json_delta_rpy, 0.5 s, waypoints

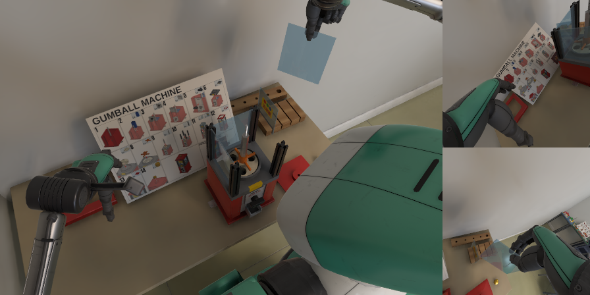R 496 -248 468, 2 0 -100, 57 -82 1, 0, tips 15 39 124, 24 52 125, 7 51 126, -10 43 56, -22 42 51. L 431 300 316, 0 0 -100, -91 42 0, 96, tips 15 16 121, 21 -108 123, 4 -110 123, -13 -111 119, -28 -108 100. Base. Camera 58 255 925, 48 -29 -83, -50 -86 1

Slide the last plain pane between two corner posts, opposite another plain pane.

{"right": {"position": {"x": -51.7, "y": 54.8, "z": 0.7}, "rotation": {"roll": -0.6, "pitch": -1.1, "yaw": 49.4}, "thumb": {"thumb_x": 1.1, "thumb_y": 15.8, "thumb_z": -5.9}, "index": {"index_x": -1.8, "index_y": -6.7, "index_z": -2.6}, "middle": {"middle_x": -1.0, "middle_y": -8.7, "middle_z": -4.4}, "ring": {"ring_x": -0.1, "ring_y": 0.3, "ring_z": -0.1}, "little": {"little_x": 0.4, "little_y": 0.0, "little_z": 0.0}}, "left": {"position": {"x": 0.2, "y": 0.5, "z": 0.1}, "rotation": {"roll": 0.4, "pitch": 0.0, "yaw": 0.6}, "thumb": {"thumb_x": 0.4, "thumb_y": 0.1, "thumb_z": 0.0}, "index": {"index_x": 0.3, "index_y": -4.0, "index_z": -2.6}, "middle": {"middle_x": 0.1, "middle_y": -0.2, "middle_z": 0.0}, "ring": {"ring_x": 0.1, "ring_y": 0.0, "ring_z": 0.0}, "little": {"little_x": 0.4, "little_y": 0.3, "little_z": 0.9}}, "base": {"forward": 0.4, "left": -0.1, "turn_left": 0.0}}
